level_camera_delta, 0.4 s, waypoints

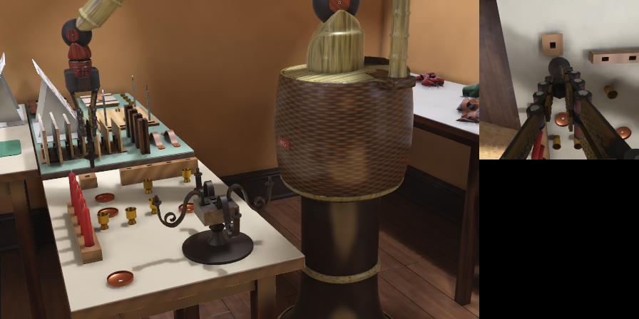R -460 427 1579, -1 100 0, 92 0 39, 13. Base. Camera 1378, -1 32 95, 100 3 0

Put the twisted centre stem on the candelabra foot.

R601449397500501499487 B500500500
